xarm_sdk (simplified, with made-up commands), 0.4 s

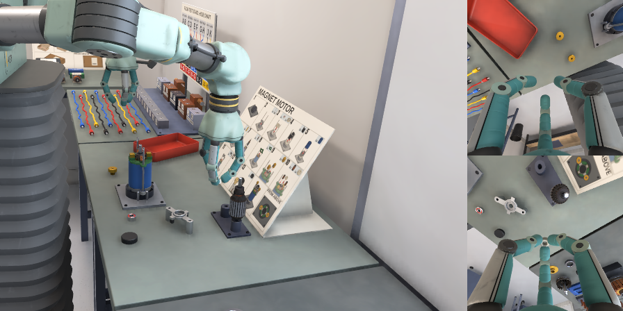R 559 -267 967, 0 0 -100, 54 -84 0, 12, tips 0 -14 146, 11 7 146, -13 7 146. L 342 219 1001, 0 0 -100, 24 -97 0, 34, tips 0 25 146, 21 -13 147, -22 -12 147. Base. Camera 391 -1198 1378, 19 91 -36, 98 -18 8
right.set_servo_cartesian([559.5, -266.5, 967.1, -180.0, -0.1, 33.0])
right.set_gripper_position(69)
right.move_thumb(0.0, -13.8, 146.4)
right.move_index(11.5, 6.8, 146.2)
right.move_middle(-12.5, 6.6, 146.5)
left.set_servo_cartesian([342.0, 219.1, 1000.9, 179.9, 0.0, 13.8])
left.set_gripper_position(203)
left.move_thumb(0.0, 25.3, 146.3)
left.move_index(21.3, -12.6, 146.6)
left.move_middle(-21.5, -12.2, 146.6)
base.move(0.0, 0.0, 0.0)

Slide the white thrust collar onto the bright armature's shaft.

right.set_servo_cartesian([497.3, -174.3, 982.3, -180.1, -0.1, 36.0])
right.set_gripper_position(0)
right.move_thumb(0.0, -11.7, 145.5)
right.move_index(8.5, 5.0, 144.7)
right.move_middle(-8.2, 5.0, 144.7)
left.set_servo_cartesian([342.1, 218.9, 1000.9, 179.8, 0.0, 13.8])
left.set_gripper_position(202)
left.move_thumb(0.0, 25.4, 146.3)
left.move_index(21.8, -12.7, 146.4)
left.move_middle(-21.6, -12.3, 146.5)
